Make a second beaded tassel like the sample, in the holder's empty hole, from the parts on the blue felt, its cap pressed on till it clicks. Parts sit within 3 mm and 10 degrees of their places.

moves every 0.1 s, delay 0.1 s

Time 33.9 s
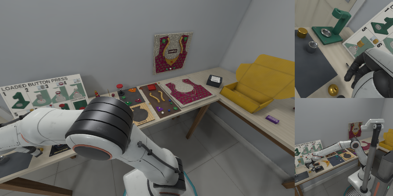C541 R349637309497600502425497566023t524536655i524598656m509561605r486557594l470555585e477540280

hold
hold
R502499501
hold
hold
R501499500
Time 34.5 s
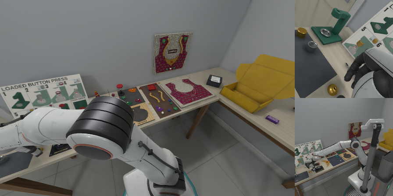C541 R349637309497600502425496566023t524536655i524598656m509561605r486557594l470555585e477540280

hold
R500500500
R497506498
R493513495
R493516495
R496514497
R499512500
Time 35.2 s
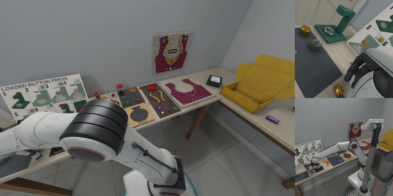C541 R346644308498600502425497566023t524536655i524598656m509561605r486557594l470555585e472543280

R500510500
R501505500
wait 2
Rt500502500i500497500
Rt500505500i500495500
hold
